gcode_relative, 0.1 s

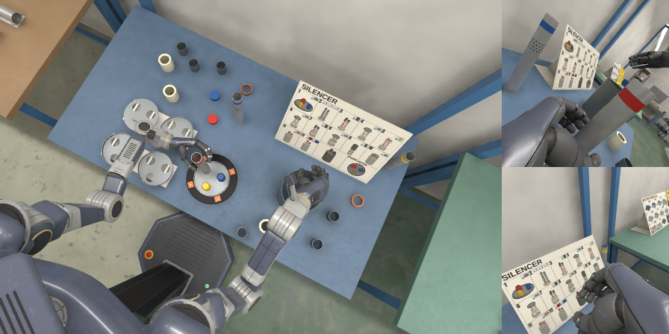R 549 -318 336, 53 37 -77, 57 -82 0, 21, tips 15 29 124, 21 65 125, 4 65 125, -12 65 121, -28 68 109. L 438 24 144, -49 -84 -23, -86 50 -1, 47, tips 15 -16 124, 21 -78 125, 4 -78 125, -12 -78 121, -28 -78 109. Base. Camera 325 -229 1260, 16 8 -98, 46 -89 1

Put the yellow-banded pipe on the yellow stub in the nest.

T1 G91 G1 X0.0 Y0.0 Z0.0 A0.0 B0.0 C0.0 S21.6
T2 G91 G1 X0.0 Y0.0 Z0.0 A0.0 B0.0 C0.0 S48.7
T2 M100 (thumb) -0.1 -1.6 0.1
